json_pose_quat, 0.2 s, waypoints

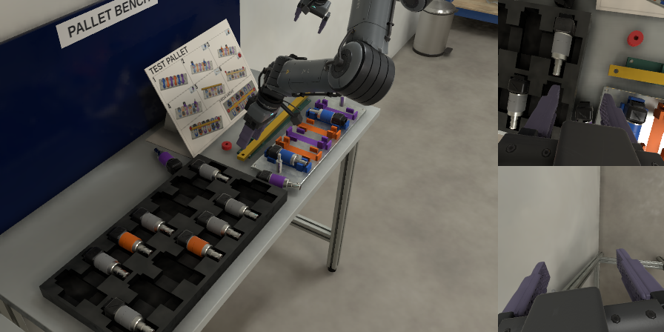R 229 -515 149, 25 -35 -90, -93 19 -33, 94. L 310 275 141, 38 3 -92, -34 -93 -17, 58. Base. Camera 87 1380 948, 15 -77 -63, -98 -20 0
{"right": {"position": [0.229, -0.515, 0.149], "rotation": [0.011, 0.598, -0.771, 0.220], "gripper": 0.094}, "left": {"position": [0.310, 0.275, 0.141], "rotation": [0.050, -0.963, 0.185, -0.187], "gripper": 0.058}, "base": [0.000, 0.000, 0.000]}

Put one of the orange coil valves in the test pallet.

{"left": {"position": [0.342, 0.330, 0.147], "rotation": [0.088, -0.960, 0.182, -0.195]}}
